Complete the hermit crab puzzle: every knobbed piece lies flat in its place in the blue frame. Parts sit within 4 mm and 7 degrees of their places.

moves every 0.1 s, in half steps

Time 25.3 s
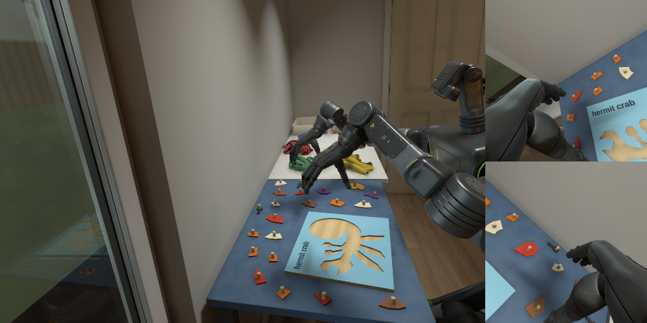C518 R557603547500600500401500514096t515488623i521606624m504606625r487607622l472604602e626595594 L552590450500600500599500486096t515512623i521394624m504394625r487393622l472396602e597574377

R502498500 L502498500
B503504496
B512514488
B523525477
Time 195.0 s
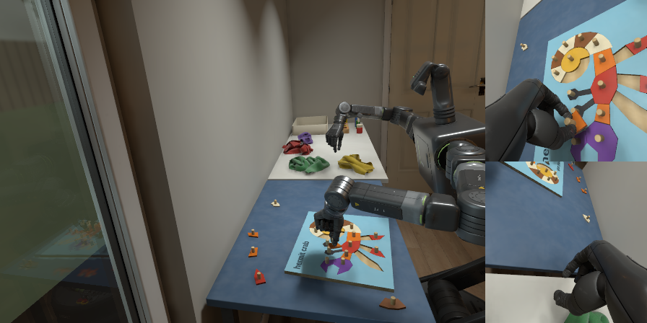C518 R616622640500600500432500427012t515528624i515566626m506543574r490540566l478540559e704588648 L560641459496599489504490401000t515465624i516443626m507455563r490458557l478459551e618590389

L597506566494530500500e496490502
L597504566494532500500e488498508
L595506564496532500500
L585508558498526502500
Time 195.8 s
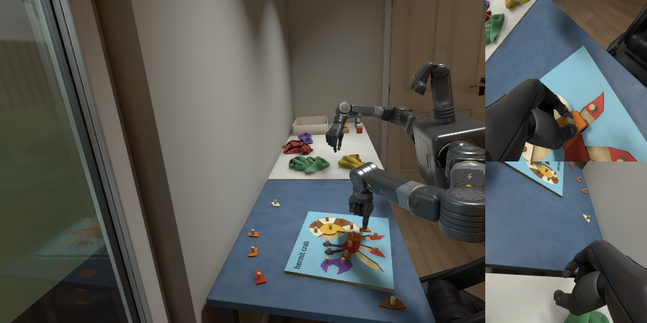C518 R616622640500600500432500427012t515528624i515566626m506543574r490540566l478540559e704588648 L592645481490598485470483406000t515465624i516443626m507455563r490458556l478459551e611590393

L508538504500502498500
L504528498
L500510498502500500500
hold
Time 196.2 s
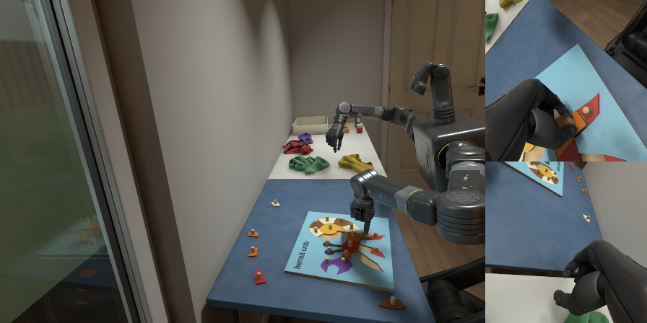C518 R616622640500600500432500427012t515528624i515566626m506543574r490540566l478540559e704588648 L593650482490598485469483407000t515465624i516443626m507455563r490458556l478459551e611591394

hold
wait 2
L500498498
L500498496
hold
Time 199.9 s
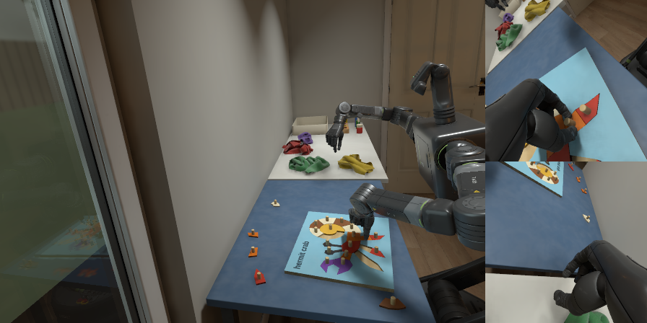C518 R616622640500600500432500427012t515528624i515566626m506543574r490540566l478540559e704588648 L593653481500600502474502404006t515469624i515440626m507455563r490458556l478459551e618593389

L500478500m500501507r500501504l500501503
L500470492t500503500m500500505r500503504l501502506
L498462482i500499500m500500503r500501505l500501504
L497464462500498500500t500499500m499500502r500500504l500500503
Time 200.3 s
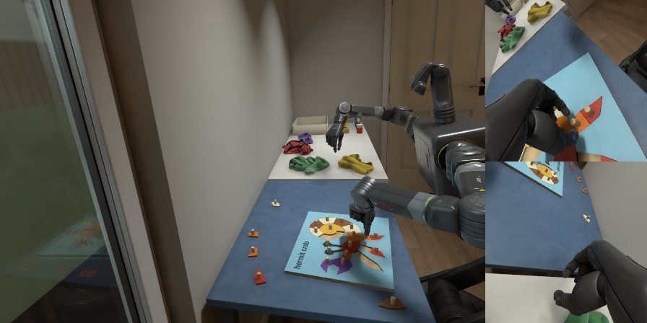C518 R616622640500600500432500427012t515528624i515566626m506543574r490540566l478540559e704588648 L592647478500600502474502403013t515473624i515434625m507456569r490460562l478460556e619592388

L491474436500496500500r500499503l500500502
L488486412498494500500m500500502r500500502
L484488392498492500500m500500502r500500502l500500501
L484490384498492500500m500500502l500500501
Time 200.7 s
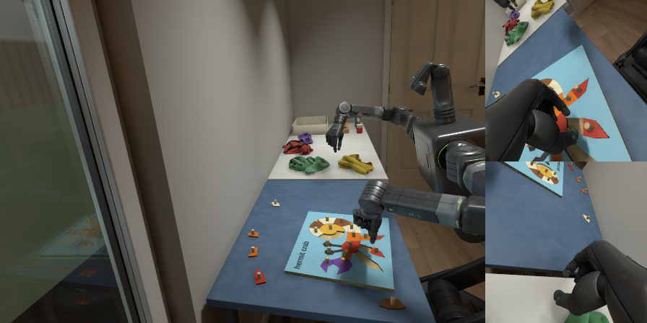C518 R616622640500600500432500427012t515528624i515566626m506543574r490540566l478540559e704588648 L589644459500600502479502402012t515472624i515434625m506456571r490459565l478460558e633589382

L484494384498494500500m500500502r500500501e566500481
L482498384498494500500m500500502e558504487
L482500386498492500500m500500502
L482502384498492500500l501501501
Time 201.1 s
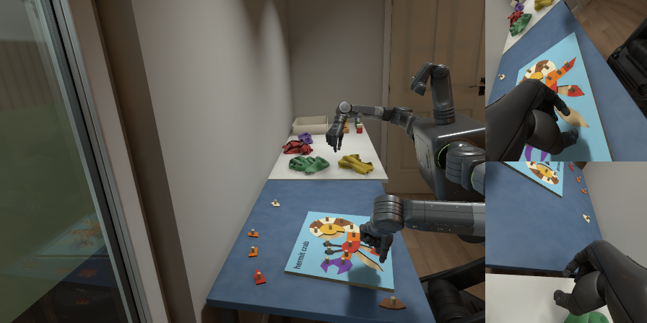C518 R616622640500600500432500427012t515528624i515566626m506543574r490540566l478540559e704588648 L586643434500600501484501401012t515472624i515434625m506457574r490459566l478460559e647589379

L482508384498494500500
L484510392498494500500
L486510406498494500500
L489508430498496500500
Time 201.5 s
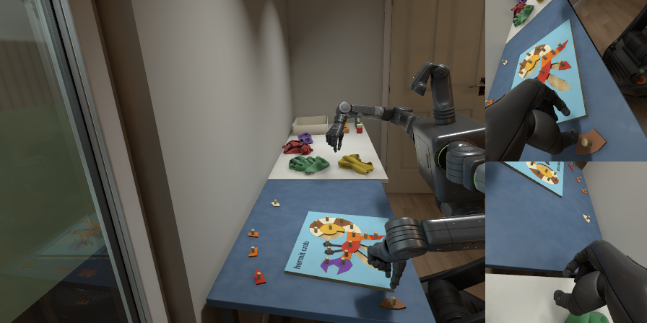C518 R616622639500600500432500427012t515528624i515566626m506543574r490540566l478540559e704588648 L582645412499600501489501401012t515472624i515434625m506457574r490460566l479461560e651588379

L493508454498498500500
L495514474498498500500
L498520488
L500518496
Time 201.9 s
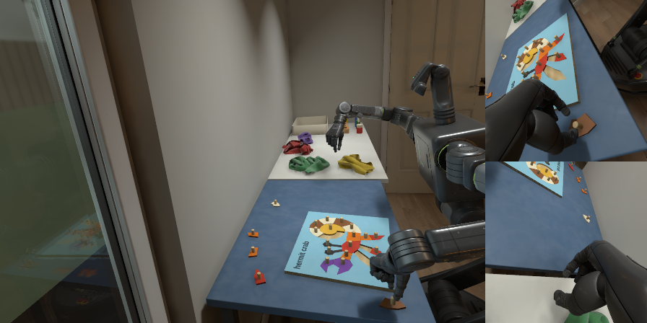C518 R616622639500600500432500427012t515528624i515566626m506543574r490540566l478540559e704588648 L582649407499600501490501401012t515472624i515434625m506457574r490460566l479461560e650588379

L500508498
hold
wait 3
L498498502
L498498504
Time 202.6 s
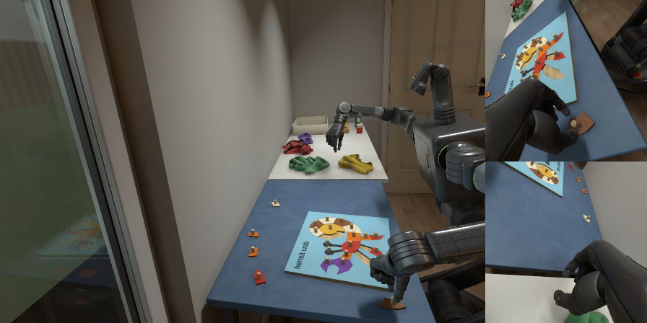C518 R616622639500600500432500427012t515528624i515566626m506543574r490540566l478540559e704588648 L581649406499600500490500401012t515472624i515434625m506457574r490460566l479461560e650588379

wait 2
L500498500
hold
L500502500
L500510500
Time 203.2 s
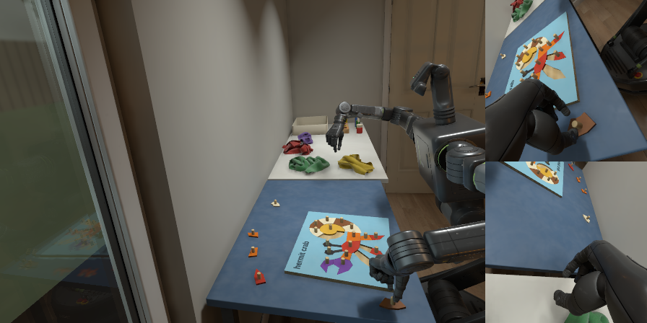C518 R616622639500600500432500427012t515528624i515566626m506543574r490540566l478540559e704588648 L581650407499600500490500401012t515472624i515434625m506457574r490460566l479461560e650588379

L500520500
L500524500e496508500
L500522500t500496500i500503500
L500512500
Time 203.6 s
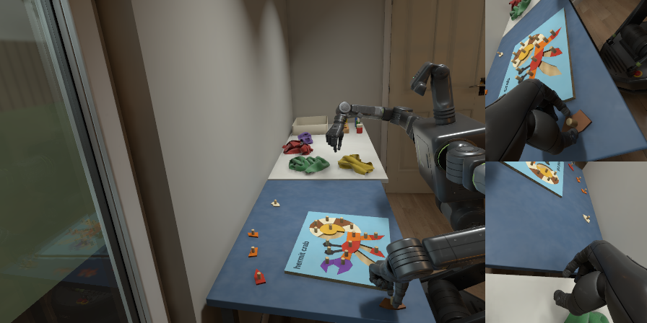C518 R616622639500600500432500427012t515528624i515566626m506543574r490540566l478540559e704588648 L581654407499600500490500401011t515471624i515434625m506457574r490460566l479461560e649589379

L500506500t500496500i500504500
Lt500497500i500504500
Lt500497500i500504500
Lt500497500i500504500
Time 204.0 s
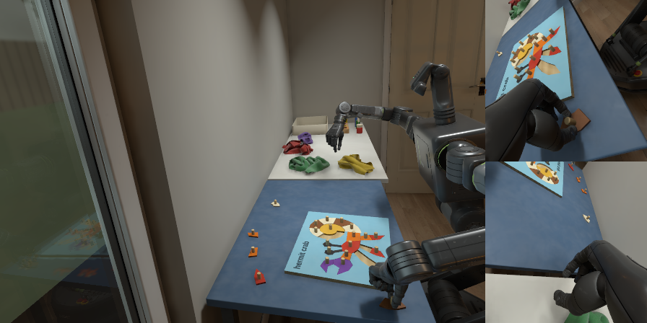C518 R616622639500600500432500427012t515528624i515566626m506543574r490540566l478540559e704588648 L581655407499600500490500401004t515467624i515439625m506457574r490460566l479461560e649589379

Lt500497500i500504500
Lt500496500i501504500
L500492500t501496499i501504499l500500499
L500478500t501491497i502509497m500500497r500500497l500500498
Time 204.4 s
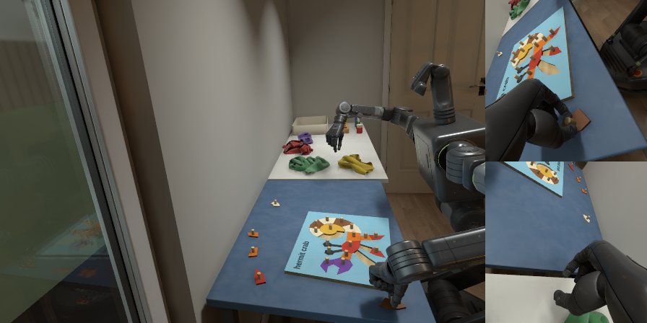C518 R616622639500600500432500427012t515528624i515566626m506543574r490540566l478540559e704588648 L581655406499600500490500401001t515465625i516441626m506457574r490460566l479461560e649589379

L500466506t501487495i502513494l501500497
L498458516m500500497r500500497
L491454536502502498500t501486495i502514495m500500497r500500497l501499497
L485456560504504498500i502513496m500500497r500500497
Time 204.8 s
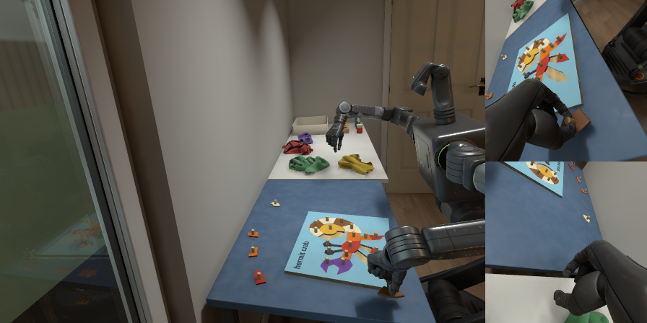C518 R616622639500600500432500427012t515528624i515566626m506543574r490540566l478540559e704588648 L580646410500600501489501401000t515464624i516442625m506456570r490460562l479461556e649589379

L478466584504504500500m500500497r500500497l500500498
L474478597506504500500m500500497r500500497l500500498
L472488607508504498500
L472492609508504498500t502487496i502514495m500500497r500499498l500499498
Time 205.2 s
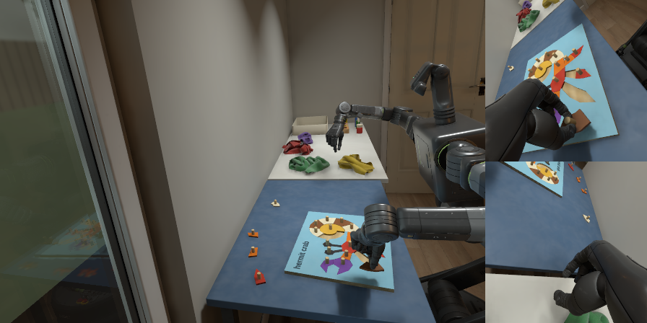C518 R616622640500600500432500427012t515528624i515566626m506543574r490540566l478540559e704588648 L575641430501600505486505401000t515464624i516442625m507456566r490460559l479460553e640589380

L472494607508504500500
L472496607508504500500
L472500607508504500500t502486495i502513495m500499498r499499499l500499499
L472502607508504500500e425502532
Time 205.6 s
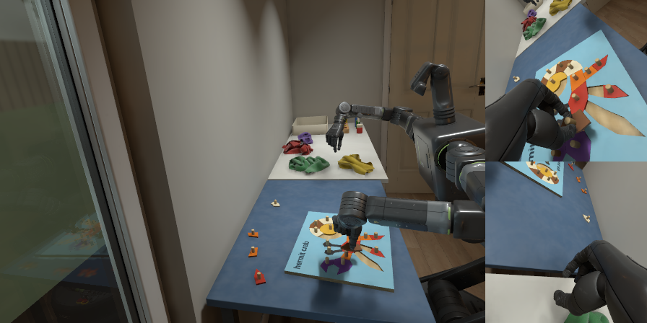C518 R616622640500600500432500427012t515528624i515566626m506543574r490540566l478540559e704588648 L569641454501599510483510402000t515464624i516443625m507456564r490459557l479459552e625591385

L472504607508504500500e425500538
L472506607508504500500r500499499l500499499e425502544
L476508598506504498500e431506547
L478508586506504500500e439508545
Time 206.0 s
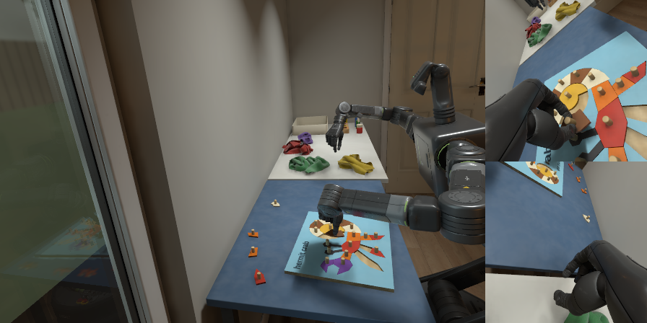C518 R616622640500600500432500427012t515528624i515566626m506543574r490540566l478540559e705588648 L563642477503599514480515403000t515464624i516443625m507455563r490458556l478458551e609591395

L483508566506504500500e455508535
L489508544
L496518522
L500536510
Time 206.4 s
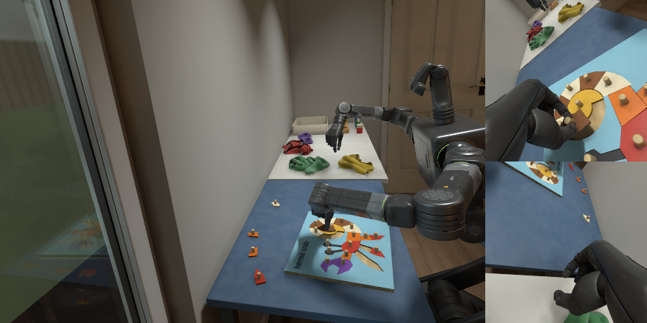C518 R616622640500600500432500427012t515528624i515566626m506543574r490540566l478540559e704588648 L561645488504599517478517404000t515464624i516443625m507455563r490458556l478458551e602593401

L500538502
hold
hold
L502498498
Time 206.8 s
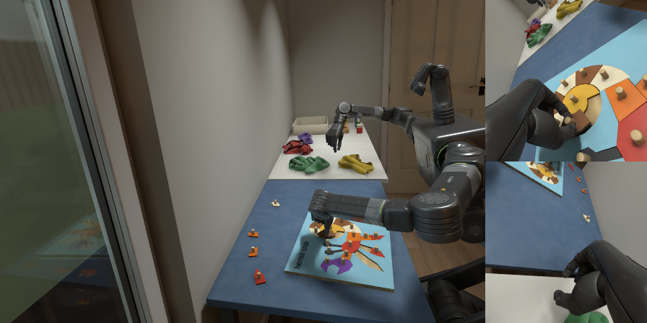C518 R616622640500600500432500427012t515528624i515566626m506543574r490540566l478540559e704588648 L560650488504598517478517404000t515464624i516443625m507455563r490458556l478458551e601595402

Lt503486496
L502498498502498500500
L502498496506492498500
L502496494506490498500
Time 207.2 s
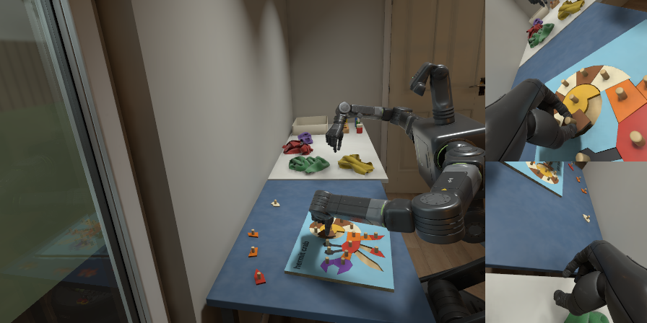C518 R616622640500600500432500427012t515528624i515566626m506543574r490540566l478540559e704588648 L561651488504598519480519404000t515464624i516443625m507455563r490458556l478458551e602595401

L502496494506490498500
L502498496
L502504498502498500500
L500506500
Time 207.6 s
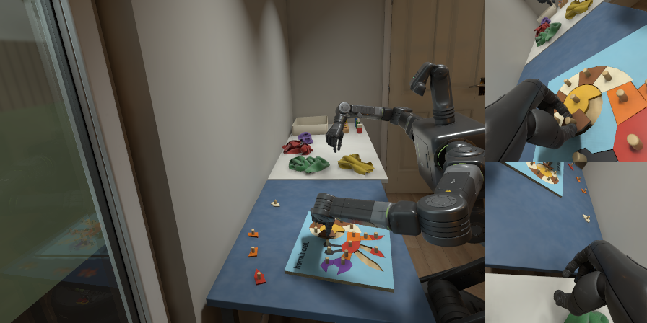C518 R616622640500600500432500427012t515528624i515566626m506543574r490540566l478540559e704588648 L561651488504598522485522404000t515464624i516443625m507455563r490458556l478458551e604595399

L500508500
L500506498
L502502494
L502500496496500502500
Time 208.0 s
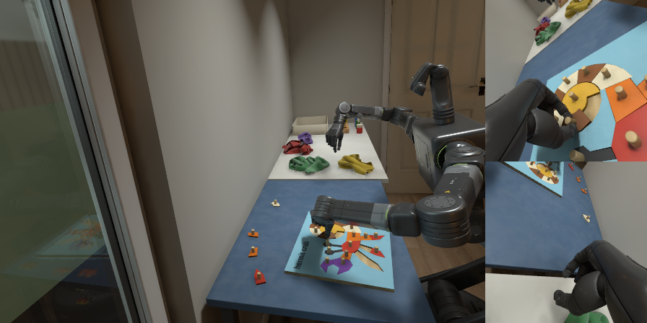C518 R616622640500600500432500427012t515528624i515566626m506543574r490540566l478540559e704588648 L560652487504598522485522404000t515464624i516443625m507455563r490458556l478458551e604596399

L502502500486500504500
L502502506480500506500
L502504508478500506500
L502502506482500504500t502491497i502509497e486482514
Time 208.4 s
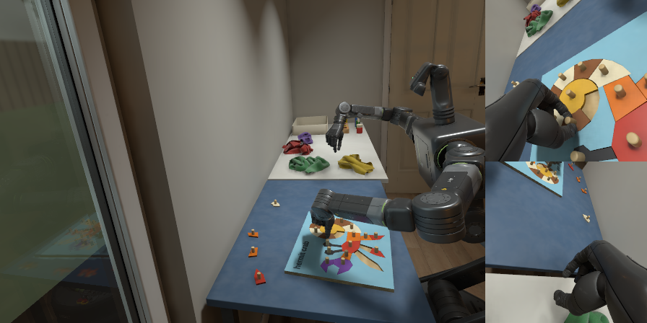C518 R616622640500600500432500427012t515528624i515566626m506543574r490540566l478540559e704588648 L560653488500600509484509402000t515464624i516442625m507455563r490458556l478458551e601594402

L502500502490500502500t501493498i501507498
hold
Ll500500501
hold
hold
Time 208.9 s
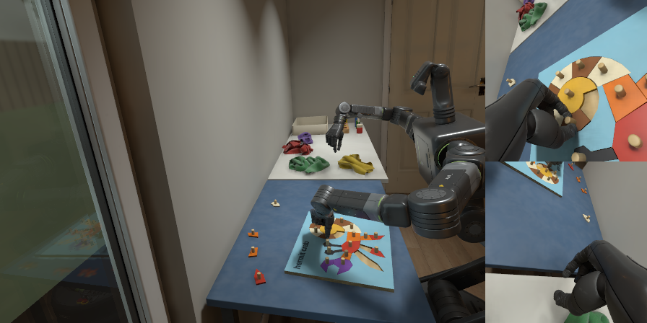C518 R616622640500600500432500427012t515528624i515566626m506543574r490540566l478540559e704588648 L560654488500600505484505401001t515464624i516442626m507455563r490457556l478458551e600592403

L502498498
L504500496
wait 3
Lt501496499i501504499
L502500498t501500500i500501500
Lt500501500i500499500
Lt500502500i500498500
L502496498t500503500i500498500
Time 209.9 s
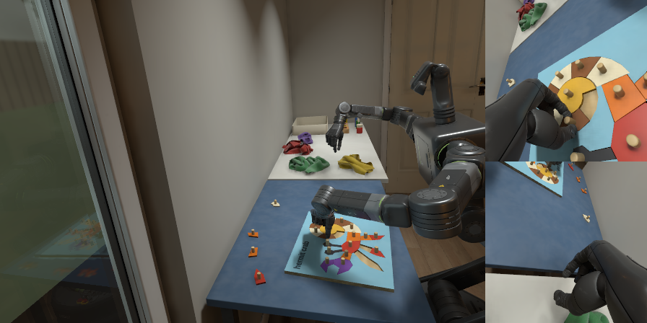C518 R616622640500600500432500427012t515528624i515566626m506543574r490540566l478540559e704588648 L561654488500600505484505401003t515465624i516440626m507455563r490457556l478458551e601592403

L502490498t500503500i499497500
L502482498t500508500i499495499m500502503r500500503l501502502
L500474500t500506500m500503505r500501504l500501503
L492464502500496500500t500503500m500501507r500503504l501502505
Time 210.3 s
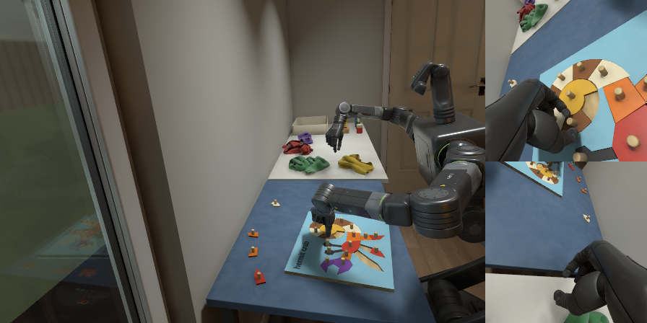C518 R616622640500600500432500427012t515528624i515566626m506543574r490540566l478540559e704588648 L561651488500600505485505401011t515472624i515435625m507457566r490458559l478459553e601592402

L478460506500490500500r500501505l500501503
L454468513500482500500m500500503r500501505l500500503
L432480519498472500500m500500502r500500504l500500502
L413488524498466500500m499500502e463486541
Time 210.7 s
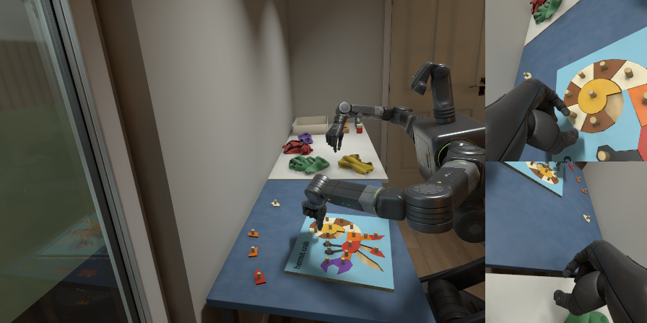C518 R616622640500600500432500427012t515528624i515566626m506543574r490540566l478540559e705588648 L552645491499600504497504400011t515472624i515434625m507458571r490460565l478460558e597590406

L399488528498460500500m499500502r500500501l501500501e459484549
L397490530498458500500m500500502r500500501l501500501e459488555
L397494528498458502500m500499502e459490561
L395496528498458502500l500501501e461490567
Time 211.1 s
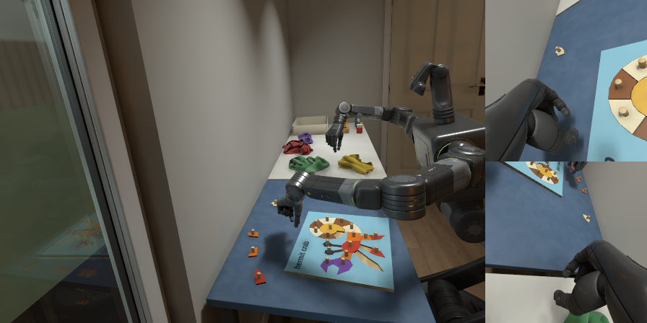C518 R616622640500600500432500427012t515528624i515566626m506543574r490540566l478540559e705588648 L529643497499600502527502404012t515472624i515434625m506458573r490460566l479460559e588587418

L395500528498458500500e460494575
L395504530498458500500e460498585
L397508530498460502500e464504593
L407506524498464502500e472506591
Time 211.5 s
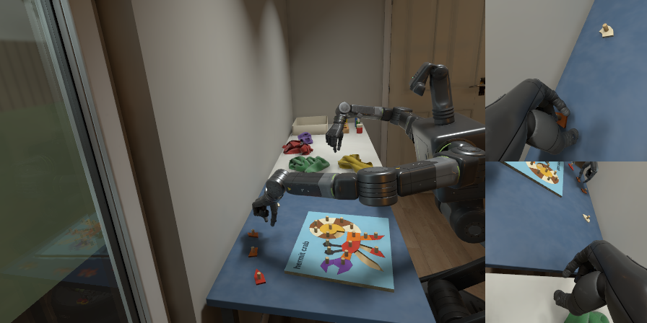C518 R616622640500600500432500427012t515528624i515566626m506543574r490540566l478540559e705588648 L507644504500600501555501416012t515472624i515434625m506457574r490460566l478461559e580587436

L424506518498468502500
L446510513498476500500
L466512509500486500500
L484516504500494502500
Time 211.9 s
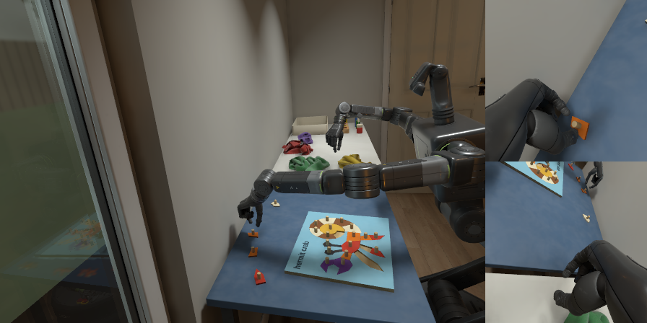C518 R616622640500600500432500427012t515528624i515566626m506543574r490540566l478540559e705588648 L494646507501600500569499427012t515472624i515434625m506457574r490460566l478461559e577589451

L494518500
L500512498500498502500
hold
hold
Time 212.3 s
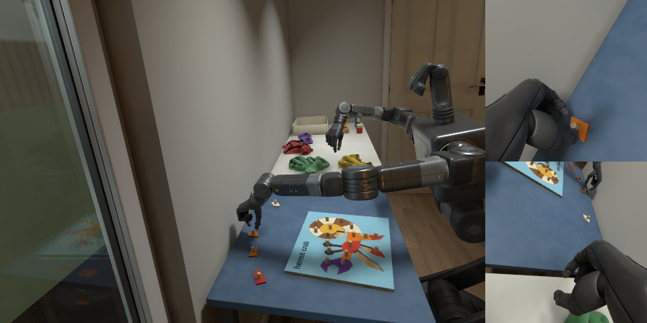C518 R616622640500600500432500427012t515528624i515566626m506543574r490540566l478540559e705588648 L494649508500600500570500428012t515472624i515434625m506457574r490460566l478461559e577591452

hold
L500506496
L498516494
L498524494
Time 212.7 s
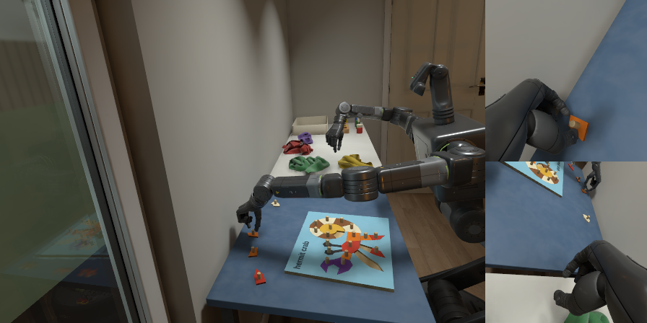C518 R616622640500600500432500427012t515528624i515566626m506543574r490540566l478540559e705588648 L493651507499600500570500428012t515472624i515434625m506457574r490460566l478461559e577592453

L500524494t500497500i500502500
L502516496t500495500i500504500
L502508498
L502502498t500496500i500504500
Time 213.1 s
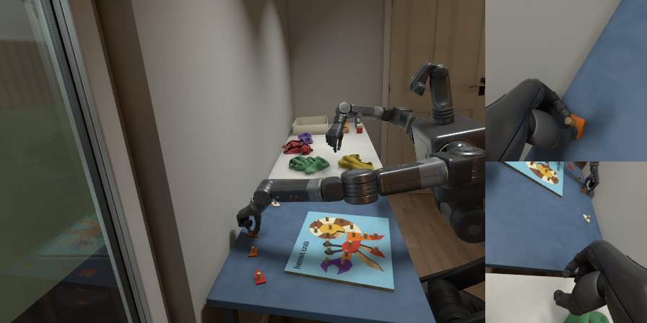C518 R616622640500600500432500427012t515528624i515566626m506543574r490540566l478540559e705588648 L493655507499600500570500428006t515468624i515437625m506457574r490460566l478461559e577594453

Lt500496500i500504500
Lt500496500i500504500
Lt500496500i501504500
L502496498t500499500i500501500
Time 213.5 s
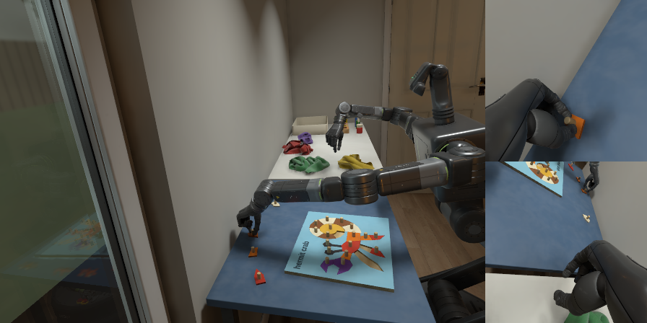C518 R616622640500600500432500427012t515528624i515566626m506543574r490540566l478540559e705588648 L493655507499600500570500428001t515464625i516440626m506457574r490460566l478461559e577595453

L502484498t501494498i501506498m500500499r500500499l501500499
L502470498t501489496i502511496m500500497r500500497l501500497
L510458494500502500500t501486495i502513495
L524454489500504500500m500500497r500500497l501500497e505466462
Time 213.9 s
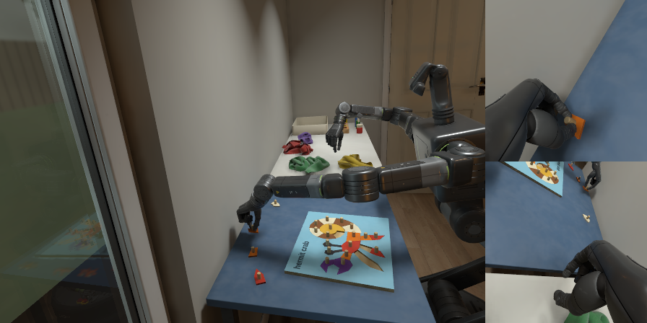C518 R616622640500600500432500427012t515528624i515566626m506543574r490540566l478540559e705588648 L494649506499600499569500428000t515463624i516442625m506457571r490460563l479461557e577592451

L550454477500510502500i502513495m500500497r500500497e511456428
L577462466498514502500m500500497r500500497l501499498
L597474456498518502500m500500497r500500497l500500498
L609484452498520504500
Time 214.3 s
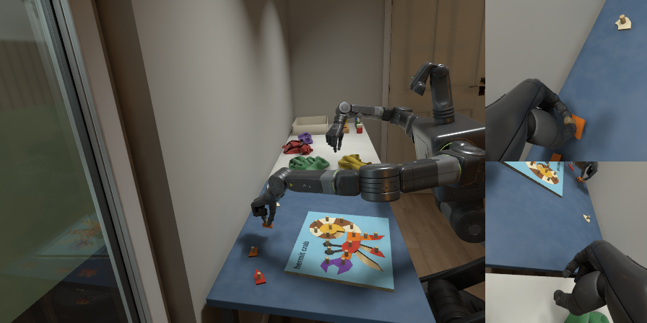C518 R616622640500600500432500427012t515528624i515566626m506543574r490540566l478540559e705588648 L511642499497600498561501421000t515463624i516442625m506456568r490460560l479461554e582583432

L613490450496522504500m500500497r500499497l500500498e552480397
L615492450496522504500e556484407
L613494452498522504500m500500497e560492415
L613496452498522504500r499499499l500499499
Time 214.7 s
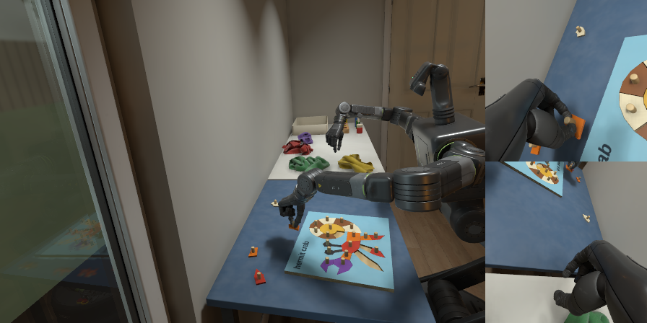C518 R616622640500600500432500427012t515528624i515566626m506543574r490540566l478540559e705588648 L534641489492600497548501412000t515463624i516442625m506456565r490459558l479460552e594580410

L613498450496522504500
L615504448496522504500m500499498r500499499l500499499
L613504450498522504500
L613506450498522504500
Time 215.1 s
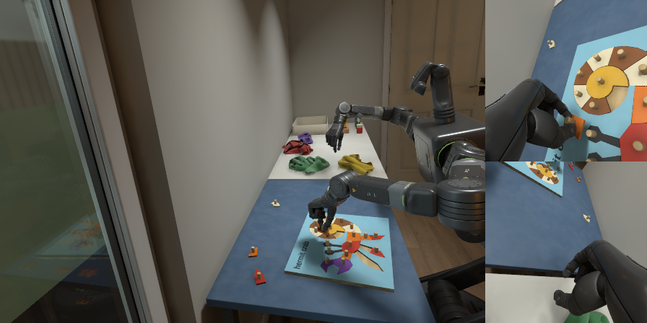C518 R616622640500600500432500427012t515528624i515566626m506543574r490540566l478540559e704588648 L558641478487599496533501406000t515463624i516442625m506455562r490458557l478459551e611584394

L613506452498522504500t502486495r499499499l500499500
L611508452498522504500
L599508456498520504500
L583508462498516502500
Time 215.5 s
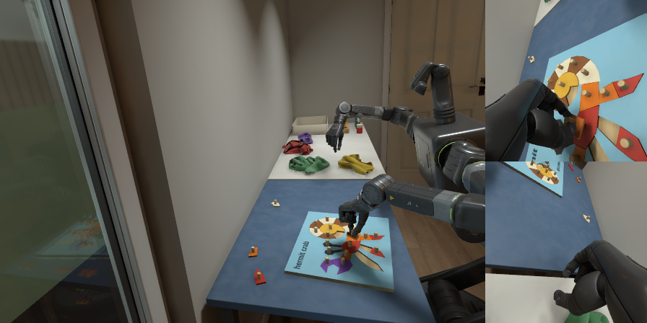C518 R616622640500600500432500427012t515528624i515566626m506543574r490540566l478540559e704588648 L580643469483598497519501402000t515463624i516441625m506455562r489458556l478458551e631590383

L559508473498512502500
L534512483498508500500e542514491
L518528490e520510498
L508542496500502500500e506504500
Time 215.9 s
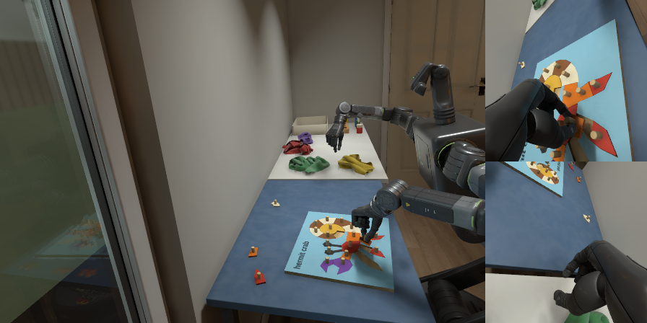C518 R616622640500600500432500427012t515528624i515566626m506543574r490540566l478540559e704588648 L587647466482598497514500401000t515463624i516441625m506455562r489458556l478458551e641593380

L502530498500502500500e500500502
hold
hold
hold
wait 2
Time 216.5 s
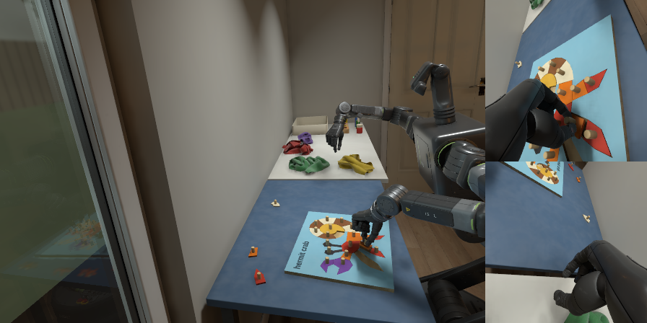C518 R616622640500600500432500427012t515528624i515566626m506543574r490540566l478540559e704588648 L587650466482598498514500401000t515463624i516441625m506455562r489458556l478458551e641593380

L496498500
hold
hold
L500500500
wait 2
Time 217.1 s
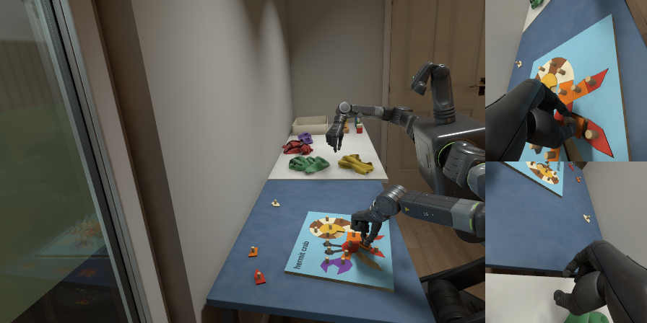C518 R616622640500600500432500427012t515528624i515566626m506543574r490540566l478540559e704588648 L587650466482598498514500401000t515463624i516441625m506455562r489458556l478458551e640593380

L502502498504500502500
L504506498506500504500
L504508498
L502508500
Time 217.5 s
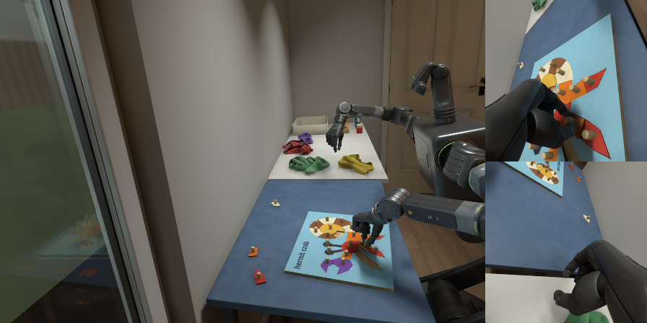C518 R616622640500600500432500427012t515528624i515566626m506543574r490540566l478540559e704588648 L587652466480598500514503401000t515463624i516441625m506455562r489458556l478458551e643593380

L502506500
L504504500
L502502500502500492500
L496502500502500482500
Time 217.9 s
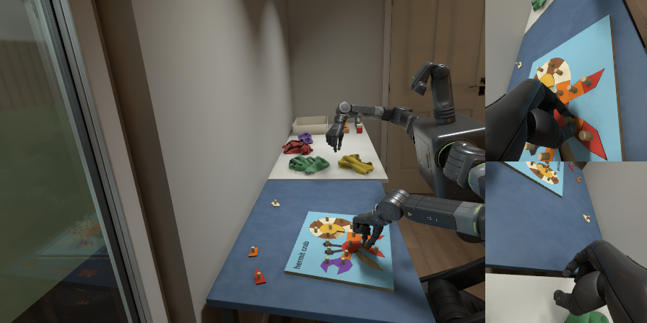C518 R616622640500600500432500427012t515528624i515566626m506543574r490540566l478540559e704588648 L588653466484599501514503401000t515463624i516441625m506455562r489458556l478458551e642593380

L490504500502500476500
L490506498504500476500
hold
L500500500500500496500
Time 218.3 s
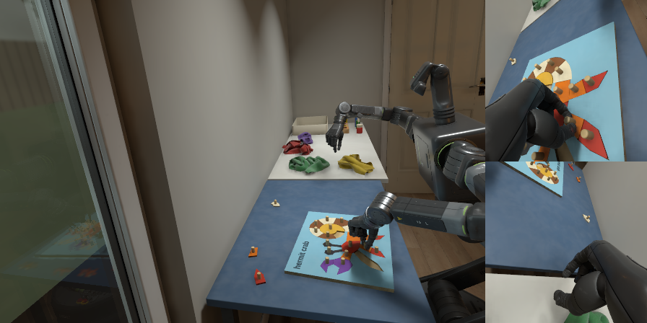C518 R616622640500600500432500427012t515528624i515566626m506543574r490540566l478540559e704588648 L587654466497600503514503401000t515463624i516441625m506455562r489458556l478458551e637592381

hold
L500500500
hold
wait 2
L502502498
